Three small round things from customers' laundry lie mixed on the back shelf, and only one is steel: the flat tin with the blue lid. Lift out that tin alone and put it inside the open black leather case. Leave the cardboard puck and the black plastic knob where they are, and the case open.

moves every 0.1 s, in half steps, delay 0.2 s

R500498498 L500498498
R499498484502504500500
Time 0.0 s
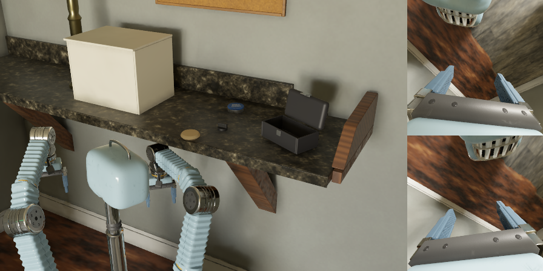C526 R453766654500600500403500474094e495717587 L355736628500600500403500475094e355718560

R497498460506508501500
R496496433511514502500 L502496498
R494494413513520503500
R493496401515522503500
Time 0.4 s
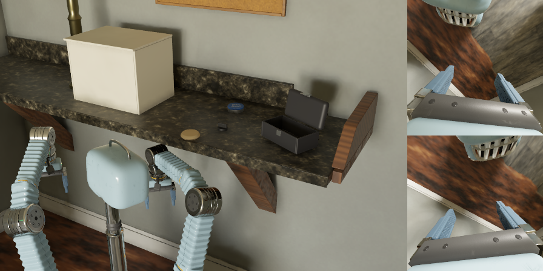C526 R453766649500600503402500478094e497717584 L355736628500600500403500475094e355718560

R493496399515522503500
R493496409513522501500
R494496424511518502500
R497496449506512501500
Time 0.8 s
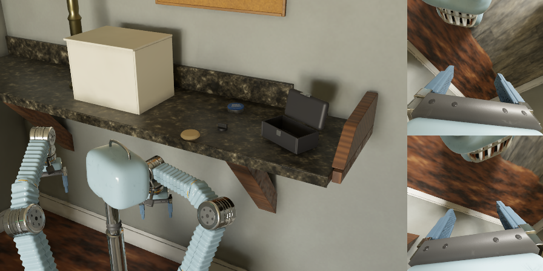C526 R451766630500599514400500493094e508719569 L355736628500600500403500475094e355718560

R499496476
hold
hold
hold
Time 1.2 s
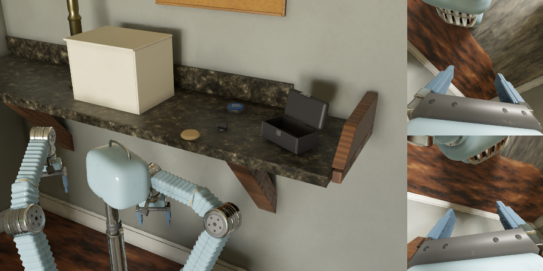C526 R450766621500598518400500501094e513721563 L355736628500600500403500475094e355718560

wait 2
R502496498
hold
R500496498
R500496498
hold
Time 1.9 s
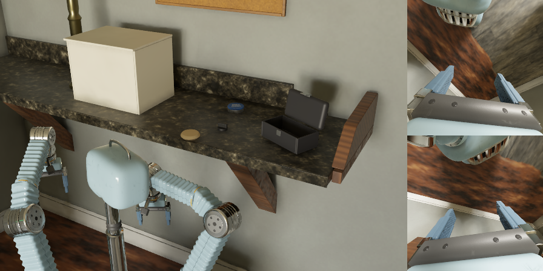C526 R450766621500598517400500501094e513721563 L355736628500600500403500475094e355718560

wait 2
R500490498e502492500 L500488498e500492500
R500476498e502478500 L500476498e500478500
R500460498e502464500 L500460498e500464500
R500448498e500458500 L502450500e501458504
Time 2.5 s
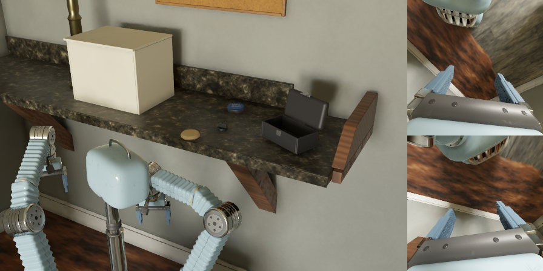C526 R450763621500598517400500501094e513719563 L355734628500600500403500475094e355716560

R500442500e500454500 L502440500e508454507
R500444500e500454500 L500444500e507452503
R500450500e500454500 L500450498e500454500
R500450498e502456500 L500452498e500454500
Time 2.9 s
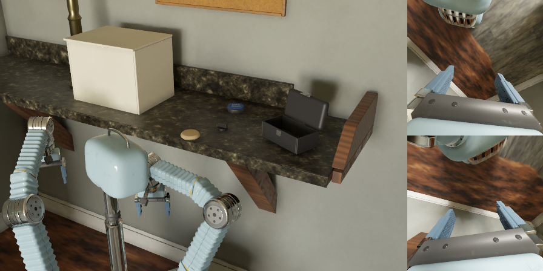C526 R450754621500598517400500501094e512712563 L355725628500600500403500475094e356710561

R500454498e502456500 L500452498e500454500
R502452498e502456498 L502450498e500454500
R502450500e500454498 L500450498e500454500
R500450498e500454500 L500452498e498454500
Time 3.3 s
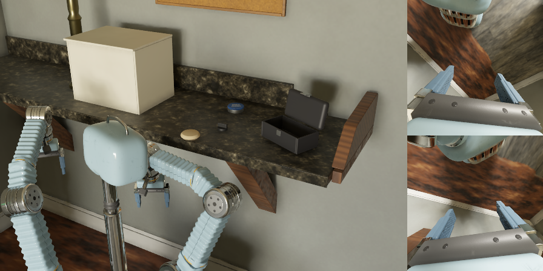C526 R450745621500598517400500501094e512702563 L355715628500600500403500475094e357700561

R500454498e500456500 L500454500e496456501
R500462498e502456500 L500460498e493458497
R500472498e502464498 L502470498e494462493
R500486498
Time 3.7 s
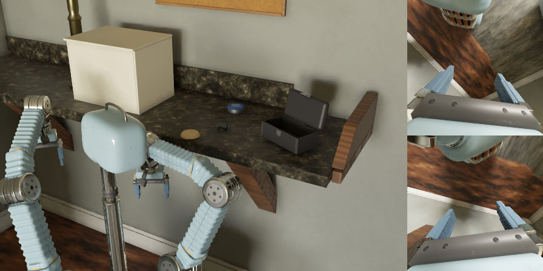C526 R450735621500598517400500501094e513691563 L355705629500600500403500475094e356688561

hold
hold
hold
hold
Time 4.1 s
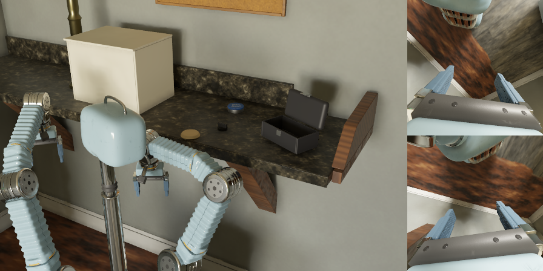C526 R450733621500599517400500501094e513688563 L355704628500600500403500475094e355686560

R507474492508500500500
R514450487516502501500
R522422477524506499500
R525404474530506498500
R529394471536506496500
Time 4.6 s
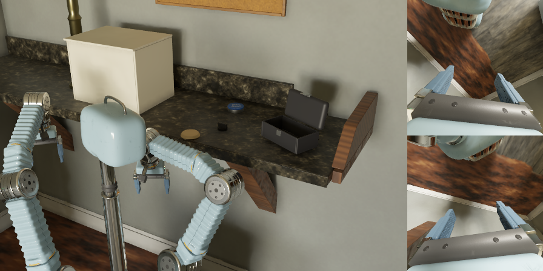C526 R452727619500597525400500502094e515690559 L355704628500600500403500475094e355686560

R531392473538506496500
R531392475538508498500
R532392479538506498500
R538392486538506498500
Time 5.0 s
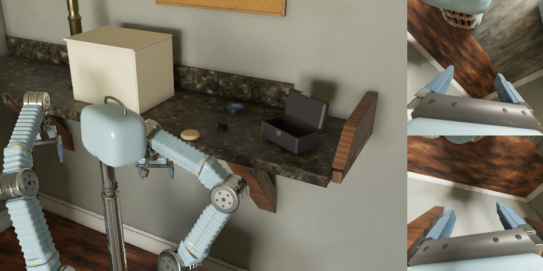C526 R458706614504588547400501506094e518692554 L355704628500600500403500475094e355686560

R541392493538506498500e505504495
R546394503539508500500e505502493
R552394511539508500500e499502478
R559400526535508501500e497504474
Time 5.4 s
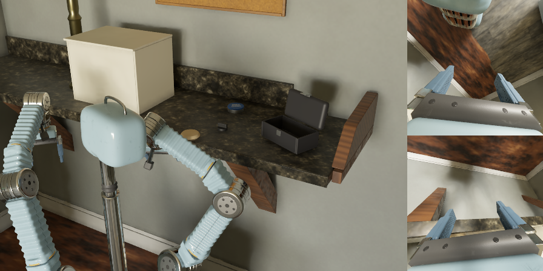C526 R465685612507572569401500510094e519693552 L355704628500600500403500475094e355686560

R566408541531508502500
R569422557525508501500
R570436569518508500500
R570452579513510501500
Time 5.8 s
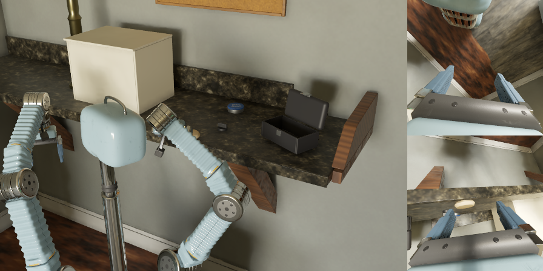C526 R476668616510557581401496515094e519693549 L355704628500600500403500475094e355686560

R569466583509512502500
R568476590504512501500
R567484592500512500500
R565494592496512501500
